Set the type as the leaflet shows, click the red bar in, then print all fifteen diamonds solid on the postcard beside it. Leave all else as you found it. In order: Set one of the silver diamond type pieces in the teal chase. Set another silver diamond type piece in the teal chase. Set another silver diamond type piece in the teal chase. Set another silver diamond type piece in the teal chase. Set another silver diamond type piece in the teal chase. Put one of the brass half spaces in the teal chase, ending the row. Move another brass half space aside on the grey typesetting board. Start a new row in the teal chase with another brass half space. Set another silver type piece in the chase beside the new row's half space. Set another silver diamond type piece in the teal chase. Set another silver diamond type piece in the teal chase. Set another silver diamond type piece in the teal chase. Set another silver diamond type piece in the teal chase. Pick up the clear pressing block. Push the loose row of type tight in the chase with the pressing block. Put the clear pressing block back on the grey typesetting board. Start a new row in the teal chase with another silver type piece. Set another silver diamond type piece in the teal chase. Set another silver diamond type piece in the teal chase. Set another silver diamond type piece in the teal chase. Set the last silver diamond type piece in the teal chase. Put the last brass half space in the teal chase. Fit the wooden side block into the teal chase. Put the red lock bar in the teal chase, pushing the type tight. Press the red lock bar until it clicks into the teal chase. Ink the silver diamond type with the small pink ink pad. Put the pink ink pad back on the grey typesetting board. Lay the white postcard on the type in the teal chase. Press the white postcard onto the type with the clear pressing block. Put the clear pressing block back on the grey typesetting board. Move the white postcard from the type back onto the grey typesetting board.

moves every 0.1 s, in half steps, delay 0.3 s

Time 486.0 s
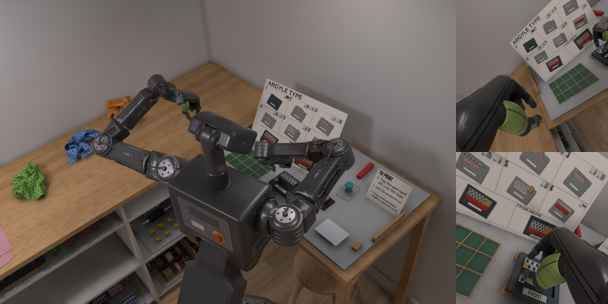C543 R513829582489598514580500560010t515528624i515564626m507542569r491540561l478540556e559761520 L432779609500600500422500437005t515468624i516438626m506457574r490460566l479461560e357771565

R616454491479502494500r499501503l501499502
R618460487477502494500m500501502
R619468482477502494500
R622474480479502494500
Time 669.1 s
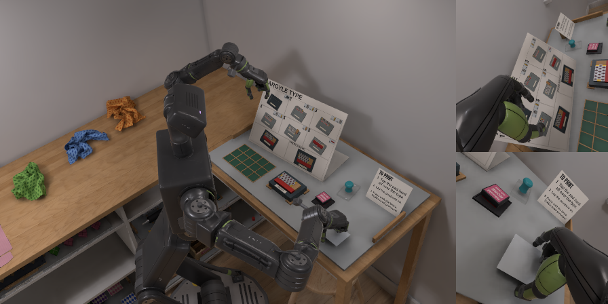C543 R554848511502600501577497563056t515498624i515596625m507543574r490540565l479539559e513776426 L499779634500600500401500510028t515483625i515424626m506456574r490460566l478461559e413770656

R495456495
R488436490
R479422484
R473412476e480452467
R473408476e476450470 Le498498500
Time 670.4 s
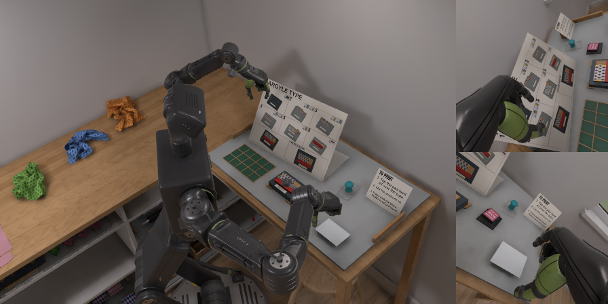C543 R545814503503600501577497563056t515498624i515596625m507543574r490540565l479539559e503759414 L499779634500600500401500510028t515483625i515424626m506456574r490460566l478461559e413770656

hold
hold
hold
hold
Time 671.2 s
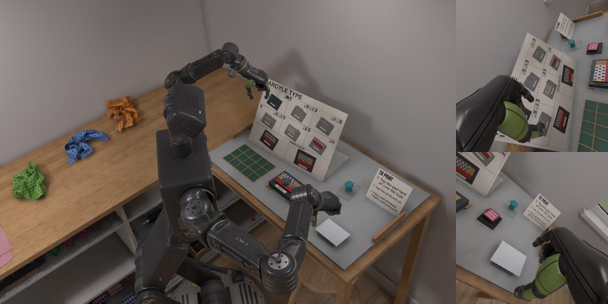C543 R545814503503600501577497563056t515498624i515596625m507543574r490540565l479539559e503759414 L499779634500600500401500510028t515483625i515424626m506456574r490460566l478461559e413770656

hold
hold
hold
hold
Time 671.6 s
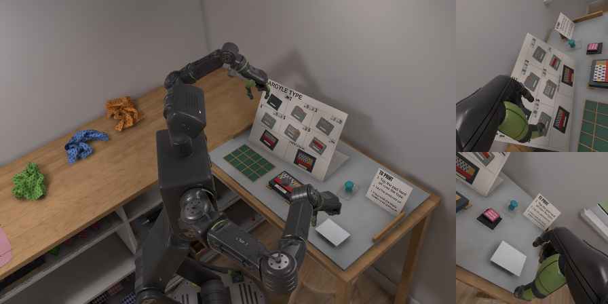C543 R545814503503600501577497563056t515498624i515596625m507543574r490540565l479539559e503759414 L499779634500600500401500510028t515483625i515424626m506456574r490460566l478461559e413770656

done
